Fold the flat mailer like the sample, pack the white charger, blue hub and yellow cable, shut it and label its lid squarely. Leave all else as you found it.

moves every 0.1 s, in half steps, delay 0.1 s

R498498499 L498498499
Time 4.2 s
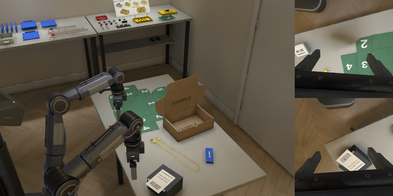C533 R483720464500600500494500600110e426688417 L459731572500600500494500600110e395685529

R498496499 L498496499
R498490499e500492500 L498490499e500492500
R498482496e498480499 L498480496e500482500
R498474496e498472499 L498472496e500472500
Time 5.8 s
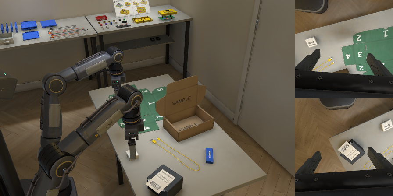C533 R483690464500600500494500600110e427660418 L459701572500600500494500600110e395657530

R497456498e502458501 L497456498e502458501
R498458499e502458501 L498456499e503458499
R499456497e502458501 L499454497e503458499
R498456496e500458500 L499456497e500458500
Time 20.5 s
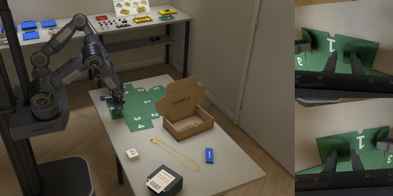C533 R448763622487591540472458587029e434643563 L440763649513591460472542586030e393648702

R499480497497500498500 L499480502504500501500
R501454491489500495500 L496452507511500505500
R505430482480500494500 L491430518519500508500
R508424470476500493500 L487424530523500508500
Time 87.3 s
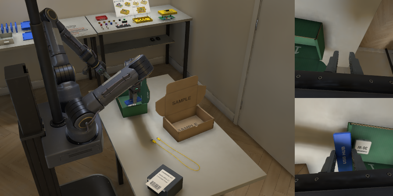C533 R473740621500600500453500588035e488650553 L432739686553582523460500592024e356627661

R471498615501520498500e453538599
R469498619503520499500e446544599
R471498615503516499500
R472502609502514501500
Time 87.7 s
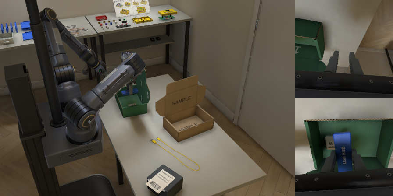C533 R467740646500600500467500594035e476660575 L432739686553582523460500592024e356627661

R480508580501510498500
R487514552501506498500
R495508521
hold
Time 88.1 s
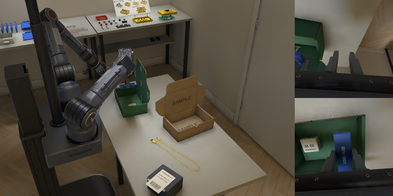C533 R463742662500600499473501596035e467668586 L432739686553582523460500592024e356627661

hold
hold
R498538496
R498578496
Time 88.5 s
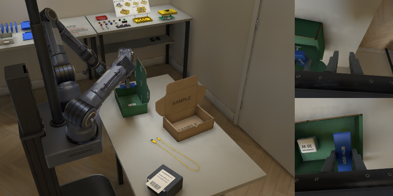C533 R464743662500600500473500596035e467669586 L432739686553582523460500592024e356627661

R498598496e503556509
R498590496e503558509
R498562496
R498534496
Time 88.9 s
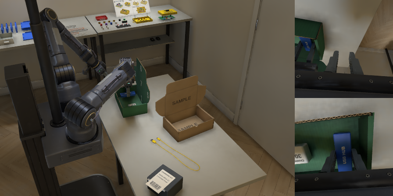C533 R463763662500600499473501596035e467680588 L432739686553582523460500592024e356627660

R499514497
R498506499500502500514
R498502499
hold
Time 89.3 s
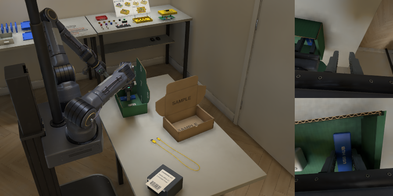C533 R463766662500600500474500596035e467681588 L432739686553582523460500592024e356627661

hold
hold
R499498497
hold
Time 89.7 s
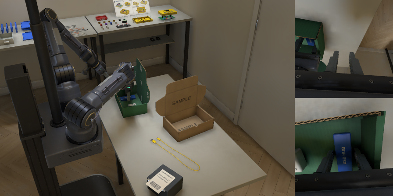C533 R463766662500600499474501596049e467681588 L432739686553582523460500592024e356627661

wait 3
R499496497
R499484497
R499468497
R498450499
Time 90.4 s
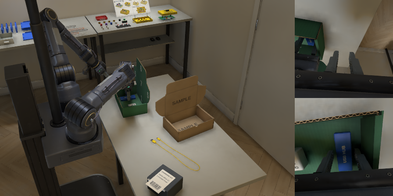C533 R463763662500600500474500596049e467679588 L432739686553582523460500592024e356627661

R498440496
R499434497
R501434496 L501496496
R505438482 L508486488
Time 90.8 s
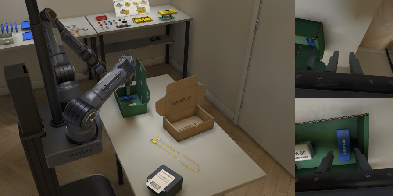C533 R463752662500600500474500596049e467673586 L432739686553582523460500592024e356627661

R515440464 L521478473
R524426446e540444447 L542482444502502501500
R527414439 L557490425501504503500
R519438457 L541496446e538496511
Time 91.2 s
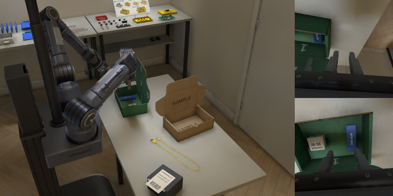C533 R468735652500600500474500596049e475658576 L440735676553582522462499592024e362625660

R505476482 L514498478e527492499
R498498496 Le520488492
R502488489 L506498487500502500540
R516450465 L534500453501508503540e543496505
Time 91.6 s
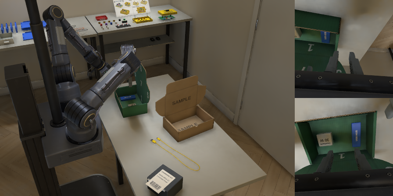C533 R468731650500600499473501596049e476656573 L443735672552582522462499593024e367623659

R527416441 L557500418502514508540e568500514
R532400427 L565500399502518511540e579506519
R531396425 L559504390502520511540e582514521
R532396427 L551506388502522511533e585520521
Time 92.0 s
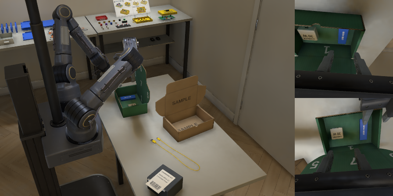C533 R475712636500600500474500596049e480643558 L455736653549586517474496596061e383624663

R532396427 L548504385502524511500
R532396427 L543504382501526510500
R530404431e499464434 L537506380501526510500
R522424445 L534508378501526510500
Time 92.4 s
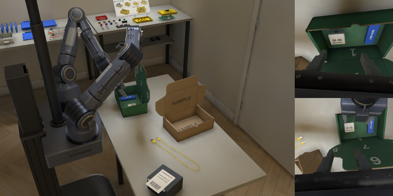C533 R482690621500600500474500596049e479633543 L464738628544589509492493599080e403629664

R516450462 L533508380502528508500
R506474480 L533510380502530508500
R500492493500500500500 L536510385500530507500
L544510385499530509500
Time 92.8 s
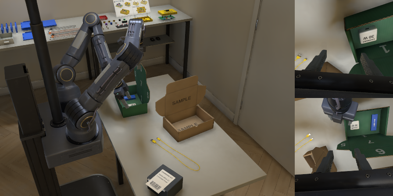C533 R484683616500600500473500596049e479630538 L471740603539592502514492599080e425636657

L550510389500528507500e589542454
L557510394498528506500
L563512395497530505500
L570512400498530503500
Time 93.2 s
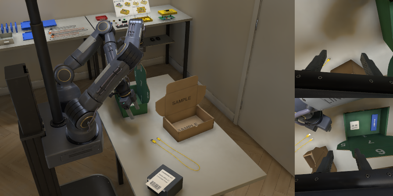C533 R484683616500600500473500596049e479630538 L483743580533594493535494593080e443645646

L574512405499528502500e562554448
L580512407496528502500e557560447
L581512412496526502500e551562450
L583510419497524501500e545560444
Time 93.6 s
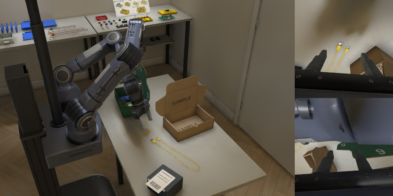C533 R484684616500600500473500596049e479630538 L500746560529595485554497584080e455657633

L587512417496524499500e543566435
L585512420496522499500e534552424
L588512419497520498500e529552411
L587512421497518498500
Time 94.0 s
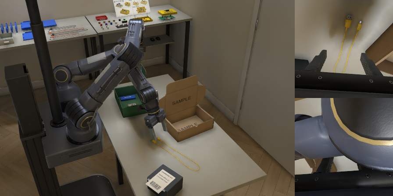C533 R484683616500600500473500596049e479630538 L518749542525595479567499574080e463669617

L581516426497516498500
L558524450497512498500
L532526473
L513514494
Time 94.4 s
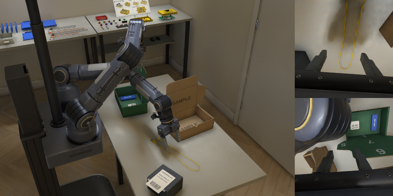C533 R484683616500600500473500596049e479630538 L530754530522594475573501568080e465682600

hold
L499498502501500498500
hold
hold
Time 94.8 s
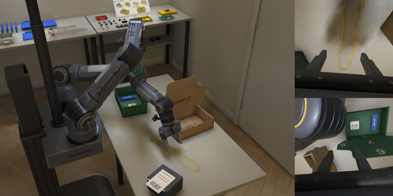C533 R484683616500600500473500596049e479630538 L531755530523594475573500568080e465682600

hold
hold
L498498503
R496500502 L498496503
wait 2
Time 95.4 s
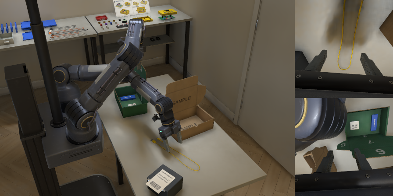C533 R484684616500600500473500596049e479630538 L531755530523594475573500568080e465682600

R497498501 L499504502
L507534504
L513562509500498500500
L510558507
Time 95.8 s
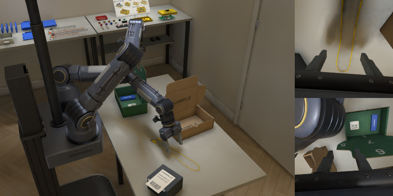C533 R484684616500600500473500596049e479630539 L533762531523594476573500568080e465686598

L503534502498498499478
L498516499
L497510501500500500500
hold
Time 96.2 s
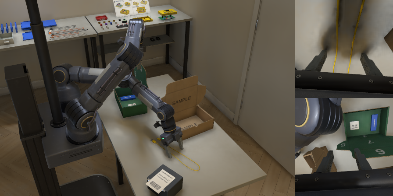C533 R484684616500600500473500596049e479630538 L533767531523594475573500569066e465690597

hold
L496498499500500500460
L496498499500500500460
L497498501500500500460
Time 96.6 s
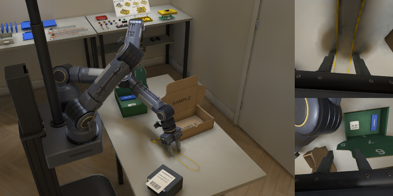C533 R484684616500600500473500596049e479630538 L533767531523594475573500569029e465690597

L499498502500500500490
L500498500500500500491
L498498499500500500493
hold
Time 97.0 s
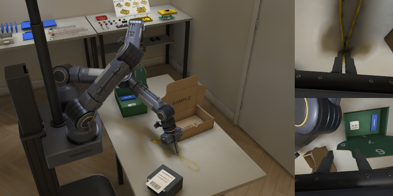C533 R484684616500600500473500596049e479630539 L533767531523594475573500569019e465690597

L497498501498500499481
hold
hold
L497492501
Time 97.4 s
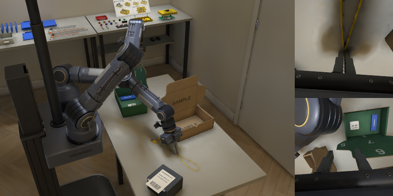C533 R484684616500600500473500596049e479630538 L533767531523594475573500569003e465690598

L497482501
L497460501e502486508
L497434501
L499418502
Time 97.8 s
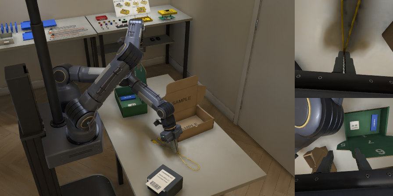C533 R484684616500600500473500596049e479630538 L533759531524594475573500569003e465686599

L497414501
L496412499
L497414498
L500412500
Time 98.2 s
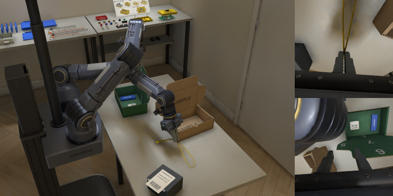C533 R484684616500600500473500596049e479630538 L533741531524594475573500569003e464675600

L499412502
L497432501e495476497
L497466501
hold
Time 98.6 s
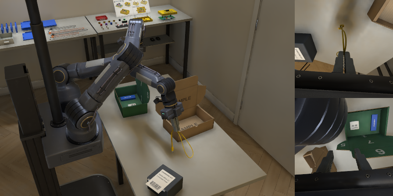C533 R484683616500600500473500596049e479630538 L533728531523594475573500569003e463669600

hold
hold
hold
hold
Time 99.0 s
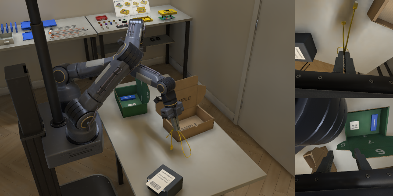C533 R484684616500600500473500596049e479630539 L533728531523594475573500569003e463670600

L496500499
hold
hold
hold
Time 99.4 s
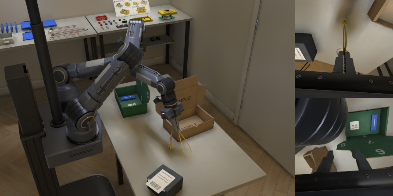C533 R484684616500600500473500596049e479630538 L533728531523594475573500569003e463670600

hold
hold
hold
hold
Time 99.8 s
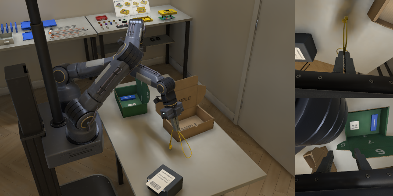C533 R484684616500600500473500596049e479630538 L533728531523594475573500569003e463670600

hold
hold
hold
hold
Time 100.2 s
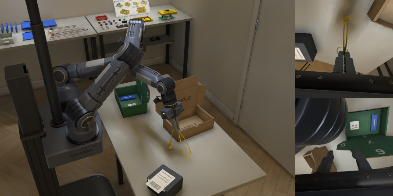C533 R484684616500600500473500596049e479630538 L533728531523594475573500569003e463670600

hold
Re490492501
Re474478502
Re466472504
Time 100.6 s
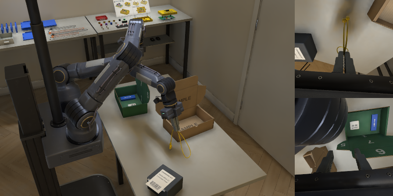C533 R484684616500600500473500596049e476628539 L533728531523594475573500569003e463670600

Re463472504
Re462474506
Re464476507
Re463478509
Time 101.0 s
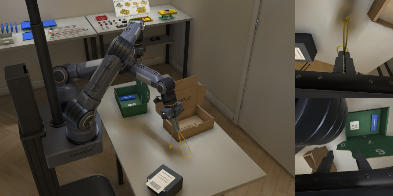C533 R484684616500600500474500596049e468622540 L533728531523594475573500569003e463669600

Re464482510
Re463484512
Re465484513
Re473490511
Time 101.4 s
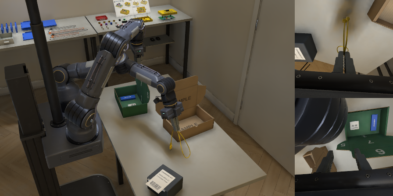C533 R484684616500600500474500596049e460618542 L533728531523594475573500569003e463670600

hold
hold
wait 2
R498498499
R504492491
